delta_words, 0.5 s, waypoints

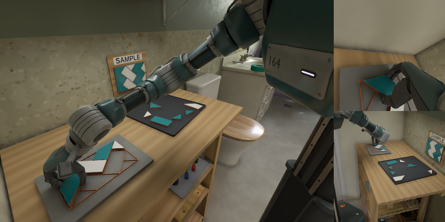R -284 391 290, -2 100 9, -100 -1 -5, 46, tips 15 14 124, 24 75 125, 6 75 125, -10 43 56, -22 42 51. Base. Camera 424, -1 49 87, 100 1 0

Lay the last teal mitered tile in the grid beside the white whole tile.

R up 8 tipaway 0 open 8t500497500i500505500m500504500r500500502l501499501 B500500500
